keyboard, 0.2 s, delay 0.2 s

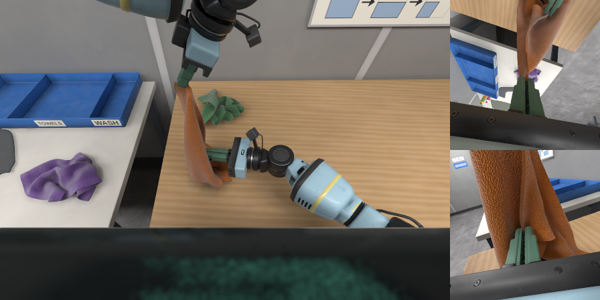R -51 501 378, -97 11 22, 22 -1 98, 3. L -84 250 377, -47 87 14, 1 16 -99, 2. Base. Head 0 52. Camera 1433, 0 79 62, 100 0 0

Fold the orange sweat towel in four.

R> d14 r15 w1 q2 l5 L> a7 r6 i1 e1 l2 x1
